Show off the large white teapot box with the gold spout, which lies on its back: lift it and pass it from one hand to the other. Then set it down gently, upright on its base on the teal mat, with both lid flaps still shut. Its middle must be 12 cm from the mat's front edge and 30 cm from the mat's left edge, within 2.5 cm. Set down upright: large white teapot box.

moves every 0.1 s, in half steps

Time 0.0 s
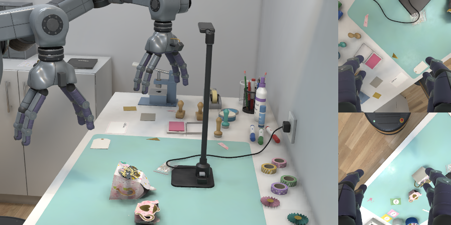C519 R429608518500600500577500564151t522413676i522587676m478587676r478413676e323557497 L495605622500600500423500436151t522588676i522412676m478412676r478588676e432537707

Rt500501500i500499500m500499500r500501500
R505502505499496496500t500509500i500491500m500491500r500509500
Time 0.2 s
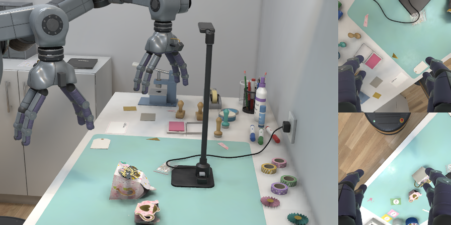C519 R429608518500600500577500564151t522413676i522586676m478586676r478414676e323557497 L495605622500600500423500436151t522588676i522412676m478412676r478588676e432537707

R513508515494492490500t500512500i500488500m500488500r500512500
R520512523491486484500t500511500i500489500m500489500r500511500
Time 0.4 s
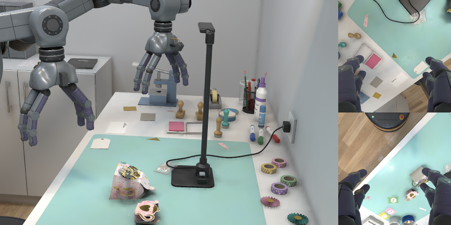C519 R431609520505600497574498567135t522423676i522577676m478577676r478423676e323557497 L495605622500600500423500436151t522588676i522412676m478412676r478588676e432537707

R525516528488482479500t500508499i500490499m500490499r500510499
R527520526487482477500t500505500i500489500m500489500r500511500
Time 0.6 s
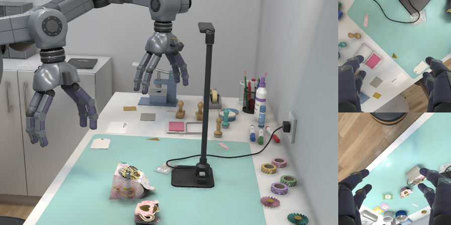C519 R433610523511599494570496571127t522426676i522573676m478573676r478427676e323558496 L495605622500600500423500436151t522588676i522412676m478412676r478588676e432537707

R527522526487480477500t500505500i500496500m500496500r500504500
R527522526487478477500t500506500i500496500m500496500r500504500
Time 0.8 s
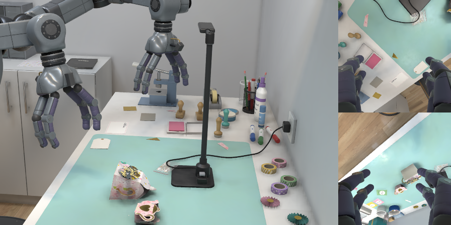C519 R438613526522597489562494578118t522430676i522568676m478568676r478432676e322560496 L495605622500600500423500436151t522588676i522412676m478412676r478588676e432537707

R526524524487478475500t500500501i500493501m500493501r500507501
R524526522487480475500t500511502i500474500m500474500r500526500e482514490
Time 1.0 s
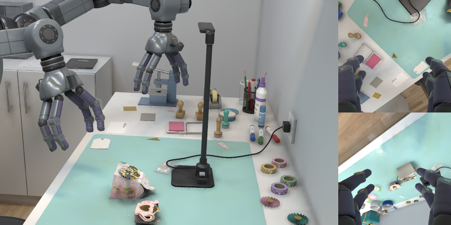C519 R441616528532594487555493583113t522432677i522563677m478563677r478437677e321562495 L495605622500600500423500436151t522588676i522412676m478412676r478588676e432537707

R522526519487480475500t500503500i500499500m500499500r500501500e480512490
R523526515487478475500t500511500i500490500m500490500r500510500
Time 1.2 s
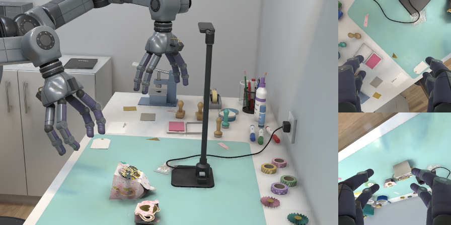C519 R444619530542589485548493588098t522438677i522555677m478555677r478445677e319563494 L495605622500600500423500436151t522588676i522412676m478412676r478588676e432537707

R522528513487478475500t500497498i500513499m500513499r500487499
R520530512489480475500t500497499
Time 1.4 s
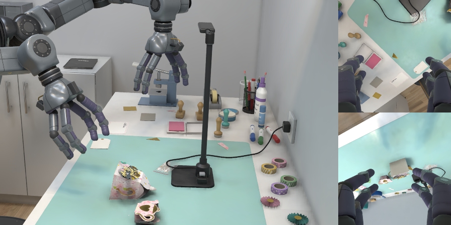C519 R446621532549586484541493591096t522440677i522555677m478555677r478445677e317565493 L495605622500600500423500436151t522588676i522412676m478412676r478588676e432537707

R518532510489480475500
R517532508487478475500
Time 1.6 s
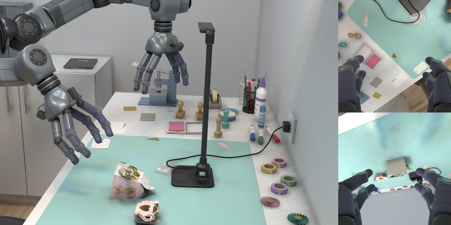C519 R449624533558580485534494594108t522436676i522563676m478563676r478437676e315569492 L495605622500600500423500436151t522588676i522412676m478412676r478588676e432537707

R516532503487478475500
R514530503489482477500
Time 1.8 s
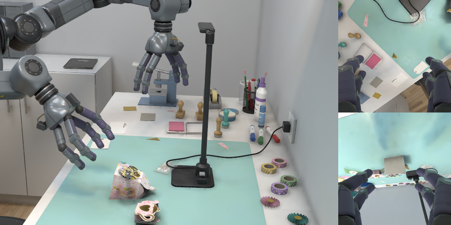C519 R451628533568572486523497597110t522436676i522565676m478565676r478435676e312573491 L495605622500600500423500436151t522588676i522412676m478412676r478588676e432537707

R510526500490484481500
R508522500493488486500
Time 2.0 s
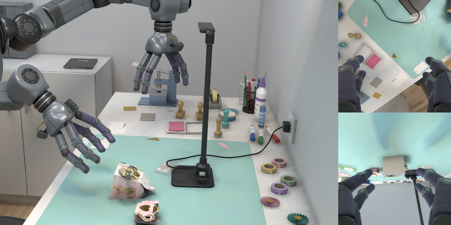C519 R452630534572568487519499598110t522435676i522565676m478565676r478435676e310576491 L495605622500600500423500436151t522588676i522412676m478412676r478588676e432537707

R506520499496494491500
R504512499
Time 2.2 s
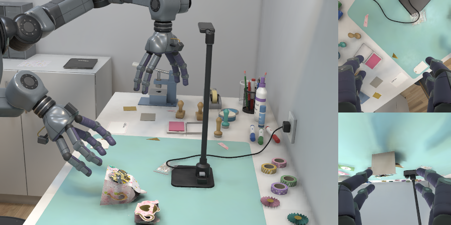C519 R453633534575565488516500599110t522435676i522565676m478565676r478435676e309579491 L495605622500600500423500436151t522588676i522412676m478412676r478588676e432537707

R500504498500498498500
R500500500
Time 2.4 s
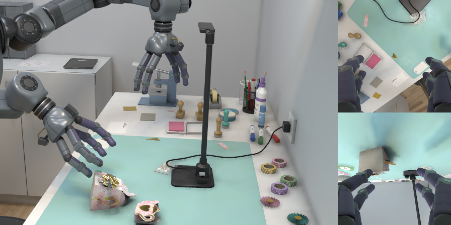C519 R453633533575565489515500599110t522435676i522565676m478565676r478435676e309579491 L495605622500600500423500436151t522588676i522412676m478412676r478588676e432537707

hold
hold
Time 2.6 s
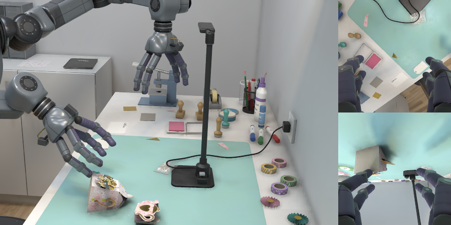C519 R454633534575565489515500599110t522435676i522565676m478565676r478435676e309579491 L495605622500600500423500436151t522588676i522412676m478412676r478588676e432537707

R498498498t500503500i500499500m500499500r500501500
R487498485500496500500t500504500i500498500m500498500r500502500
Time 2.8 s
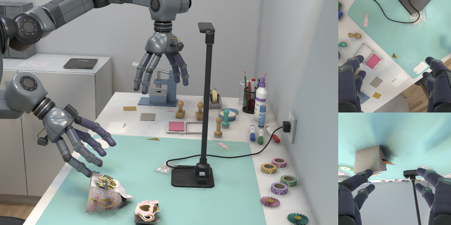C519 R453633533575565489515500599108t522437676i522564676m478564676r478436676e309579490 L495605622500600500423500436151t522588676i522412676m478412676r478588676e432537707

R472496467500490500500t500507501i500493501m500493501r500507501
R461496451500484500500t500506501i500493501m500493501e432474481
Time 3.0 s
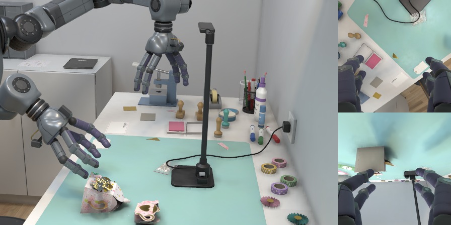C519 R450632529576565492510500599101t522441676i522561676m478561676r478439676e304578489 L495605622500600500423500436151t522588676i522412676m478412676r478588676e432537707

R457502442500478500500t500504500e426470484
R465510443500470500500i500497500m500497500r500503500e435462488
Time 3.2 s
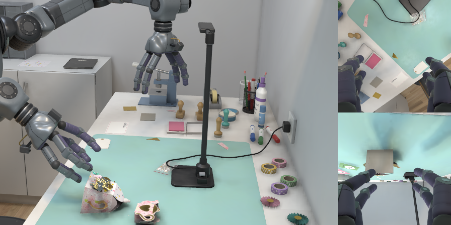C519 R445633523576565500500500600095t522443676i522558677m478558677r478442677e296575487 L495605622500600500423500436151t522588676i522412676m478412676r478588676e432537707

R480520449500468500500t500495499i500500499m500500499r500500499e459460493
R510536463500478500500t500499500i500495500m500495500r500505500
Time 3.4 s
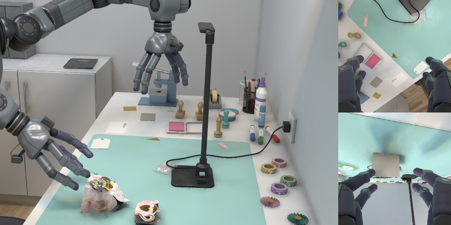C519 R443635519576565507491500600095t522442676i522557676m478557676r478443677e291571487 L495606622500600500423500436151t522588676i522412676m478412676r478588676e432538707

R539546482t500498500i500503500m500503500r500497500
R550550496i500503500m500503500r500497500 L500500500
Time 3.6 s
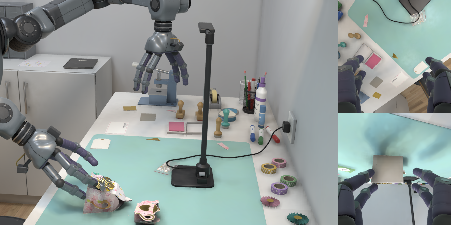C519 R449640516576564510487501599097t522441676i522557677m478557677r478442676e295572487 L495605622500600500423500436151t522588676i522412676m478412676r478588676e432538707

R549544502t500505500i500497500m500497500r500503500
R537550508t500513500i500489499m500489499r500511500
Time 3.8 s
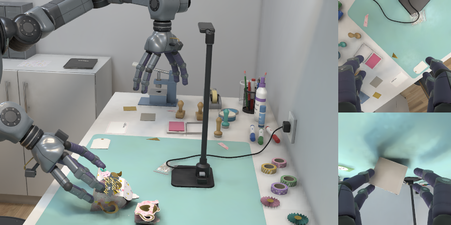C519 R453643516576564508488502599094t522443676i522556676m478556676r478437676e299575488 L494605622500600500423500436151t522588676i522412676m478412676r478588676e432538707

R530548511t500506500i500496499m500496499r500501500
R520520504t500503500i500496500m500496500 L502502498
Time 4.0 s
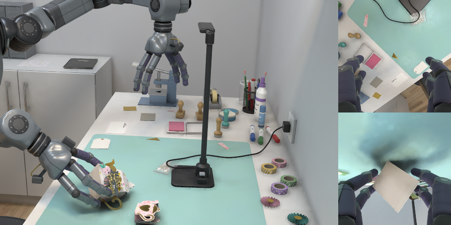C519 R456647517576564509487501599082t522450676i522551676m478553676r478443676e303577489 L495605622500600500423500436151t522588676i522412676m478412676r478588676e431538707

Rt500504500i500495500m500501500
Rt500504500i500495500
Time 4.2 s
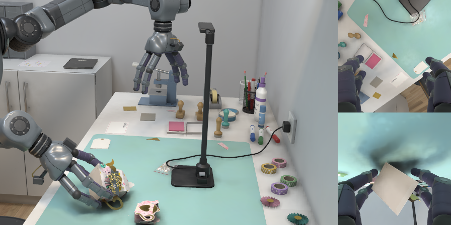C519 R456648517576565509487500599079t522451676i522549676m478554676r478436676e304578489 L495605622500600500423500436151t522588676i522412676m478412676r478588676e432538707

Rt500504500i500495500
R502500500t500505500i500495500
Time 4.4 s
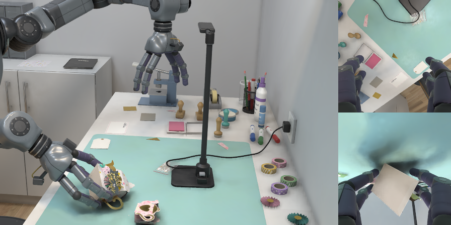C519 R457649517576565510487500599074t522453676i522546676m478554676r478436676e304578489 L495605622500600500423500436151t522588676i522412676m478412676r478588676e432538707

Ri500495500 L500500500
Rt500505500i500495500
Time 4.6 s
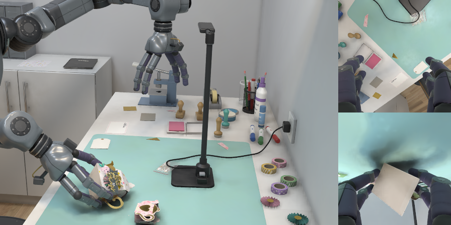C519 R457649517576565509487500599068t522456676i522543676m478555676r478436676e305578489 L495605622500600500423500436151t522588676i522412676m478412676r478588676e432538707

Rt500505500i500495500
Rt500505500i500495500
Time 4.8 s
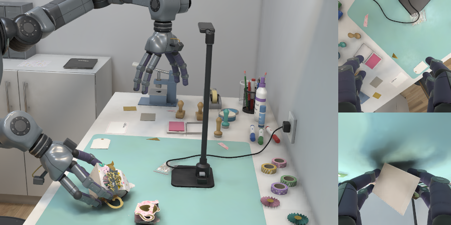C519 R457648517576565509487500599064t522458676i522541676m478555676r478436676e305578489 L495605622500600500423500436151t522588676i522412676m478412676r478588676e432538707

Rt499500500i500495500
Rt500502499i500497499m500496500r500505500
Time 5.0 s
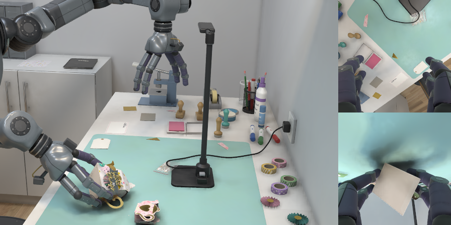C519 R457648517576565509487500599062t522459676i522540676m478555676r478436676e305578489 L495605622500600500423500436151t522588676i522412676m478412676r478588676e432538707

Rt500505499i500495499m500492500r500508501
Ri500497499
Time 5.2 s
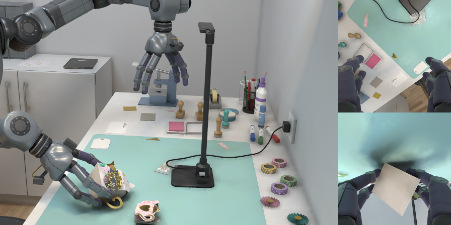C519 R457648517576565509487500599059t522459676i522537675m478553676r478441676e305578489 L495605622500600500423500436151t522588676i522412676m478412676r478588676e432538707

Ri500497500m500492500r500506501
Rt500505499r500503500
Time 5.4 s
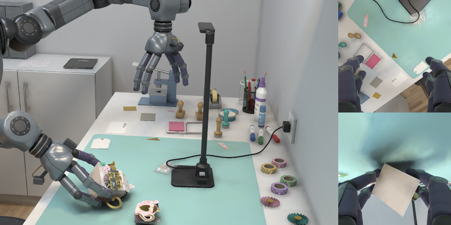C519 R457648517576565509487500599057t522460676i522536675m478552676r478444677e305578489 L495605622500600500423500436151t522588676i522412676m478412676r478588676e432538707

hold
Rt500503500m500495500
Rt500501500i500499500m500498500r500499500
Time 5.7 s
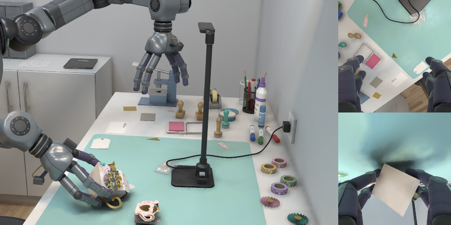C519 R457648517576565509487500599057t522460676i522536675m478552676r478444676e305578489 L495605622500600500423500436151t522588676i522412676m478412676r478588676e432538707

R500500500500498500500t500499500i500501500m500501500
R498500500t500498500i500503500m500502500r500497500
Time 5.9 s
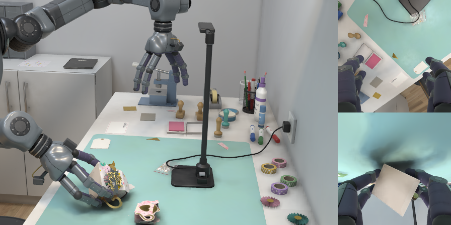C519 R457649517576565510487500599057t522459676i522536675m478553676r478444676e305577489 L495605622500600500423500436151t522588676i522412676m478412676r478588676e432538707

R498500500500498500500t500496500i500504500m500504500r500496500
R496500501500496500500t500495500i500505500m500505500r500495500
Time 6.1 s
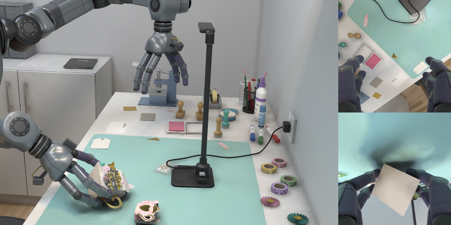C519 R456649517575565511486500599063t522457676i522539675m478555676r478441676e304577489 L495605622500600500423500436151t522588676i522412676m478412676r478588676e432538707

R495498503500496500500t500484500i500519500m500512500r500488500
R493500505500496500500t500477500i500527501m500518500r500481500
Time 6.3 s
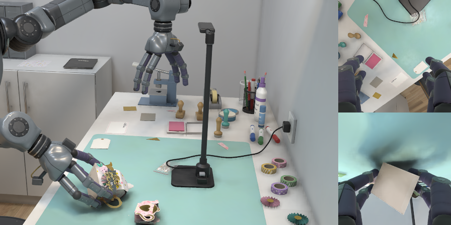C519 R456648518575565512484500599081t522448676i522548676m478562676r478435677e304576489 L495605622500600500423500436151t522588676i522412676m478412676r478588676e432538707

R492500507500494500500t500478500i500526501m500517500r500482500
R490500506500494500500t500487500i500516500m500509500r500491500
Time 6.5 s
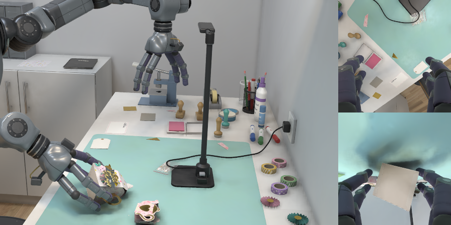C519 R455648519575565514482500598113t522433676i522565677m478573676r478422677e304575489 L495605622500600500423500436151t522588676i522412676m478412676r478588676e432538707

R490498506500496500500m500500499r500500499
R490500508500496500500m500496500r500504499
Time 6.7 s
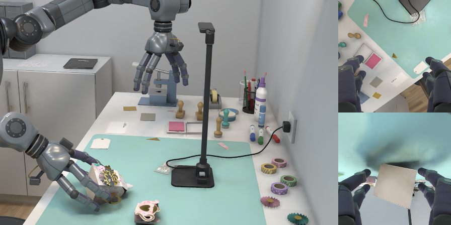C519 R454648519575565514481500598119t522431676i522569676m478573676r478422677e303574489 L495605622500600500423500436151t522588676i522412676m478412676r478588676e432538707

R492500509500494500500r500506500
R492500507500494500500m500498500r500506500
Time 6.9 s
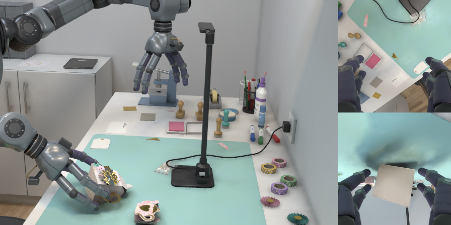C519 R453648520575565516478500598119t522430676i522569676m478571676r478426676e303574488 L495605622500600500423500436151t522588676i522412676m478412676r478588676e432538707

R490500506500494500500r500505500
R490500508
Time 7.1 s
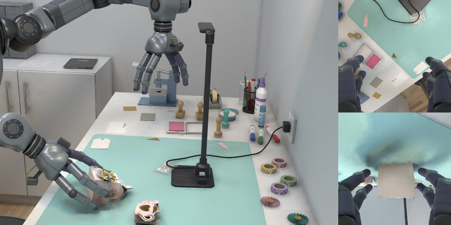C519 R452649521574565518476500597119t522430676i522569676m478570676r478430676e302572488 L495605622500600500423500436151t522588676i522412676m478412676r478588676e432538707

R492498507500496502500
R493500505500496502500
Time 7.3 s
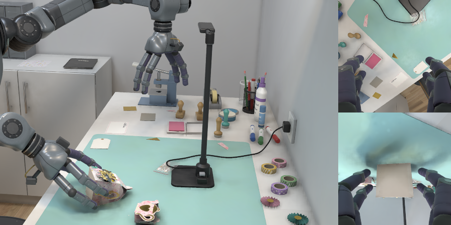C519 R451648522574565519475500597119t522430676i522569676m478569676r478430676e302571488 L495605622500600500423500436151t522588676i522412676m478412676r478588676e432538707

R495500503500496500500
R495502503
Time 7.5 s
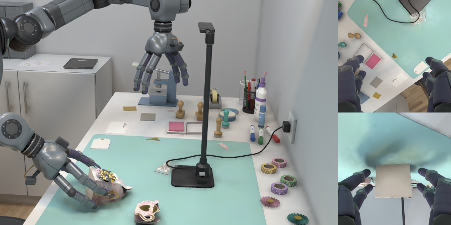C519 R451649522574565520474500596119t522430676i522569676m478569676r478430676e302570488 L495605622500600500423500436151t522588676i522412676m478412676r478588676e432538707

R498498502
hold
hold
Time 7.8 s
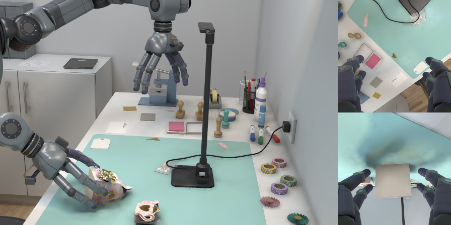C519 R450648522573565520474500596119t522430676i522569676m478569676r478430676e302570488 L495605622500600500423500436151t522588676i522412676m478412676r478588676e432538707

hold
R502500500t500507500i500492500m500492500r500508500
R504500501500498500500t500511500i500489500m500489500r500511500
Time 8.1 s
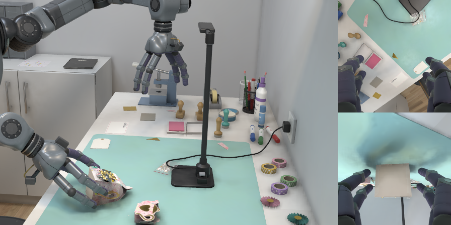C519 R451648522573565520474500596117t522432676i522568676m478568676r478432676e302570488 L495605622500600500423500436151t522588676i522412676m478412676r478588676e432538707

R506500499t500505500i500500499m500499500r500501500
R511500498500496500500t500501500i500496500m500496500r500504500
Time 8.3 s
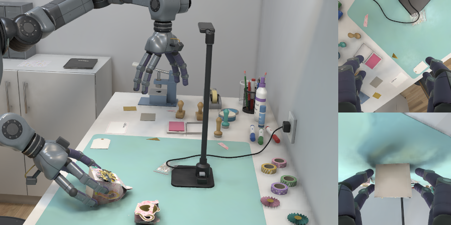C519 R451648522573565520473500596103t522439676i522561676m478562676r478438676e303569488 L495605622500600500423500436151t522588676i522412676m478412676r478588676e432538707

R511502498t500496500i500497500m500497500r500503500
R508500500500498500500t500504500i500491500m500491500r500509500
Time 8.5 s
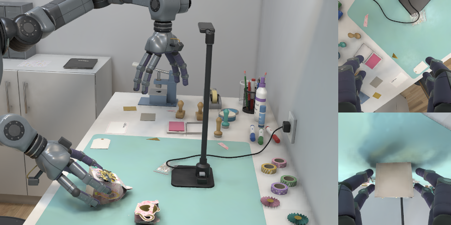C519 R453649522573565522471500596105t522437676i522561676m478561676r478439676e305568489 L495605622500600500423500436151t522588676i522412676m478412676r478588676e432538707

R506502499500498500500t500511500i500488500m500488500r500512500
R504500499500498500500t500512500i500488500m500488500r500512500
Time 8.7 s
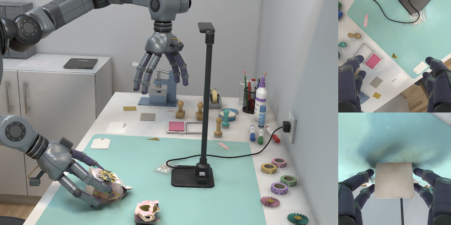C519 R453649522573565522471500596095t522441676i522555676m478555676r478444676e306567489 L495605622500600500423500436151t522588676i522412676m478412676r478588676e432538707

Rt500509500i500488500m500488500r500512500
Rt500505500i500488500m500488500r500512500
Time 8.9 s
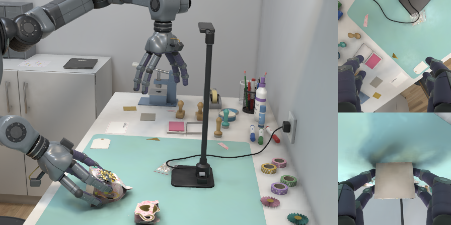C519 R454649522573565523470500595080t522448676i522548676m478548676r478452676e306567489 L495605622500600500423500436151t522588676i522412676m478412676r478588676e432538707

Rt500498500i500495500m500495500r500505500
Rt500499500i500501500m500495500r500499500
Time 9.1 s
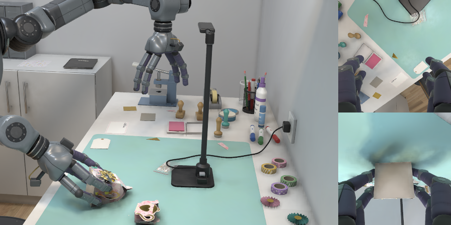C519 R454649522573565523470500595078t522448676i522545676m478543676r478454676e306567489 L495605622500600500423500436151t522588676i522412676m478412676r478588676e432538707

Rt500503499i500496499m500497499r500504499
Rt500506499i500493499m500494499r500508499
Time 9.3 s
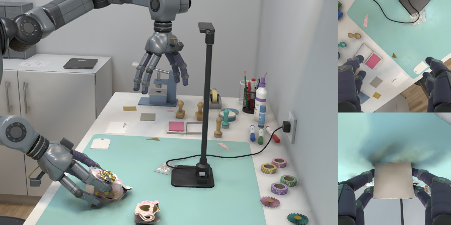C519 R454649522573565523470500595077t522449676i522545676m478543676r478454676e306567489 L495605622500600500423500436151t522588676i522412676m478412676r478588676e432538707

Rm500494499
Rt500504500
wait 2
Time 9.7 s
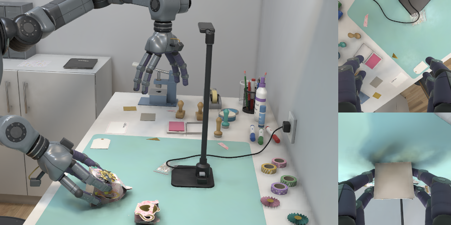C519 R454649522573565523470500595075t522450676i522545676m478542676r478455676e306567489 L495605622500600500423500436151t522588676i522412676m478412676r478588676e432538707

R500480502m500493499 L485488483496500501500t500492500i500509500m500509500r500491500
R498460502500500498500 L469478465489502502500t500488500i500512500m500512500r500488500
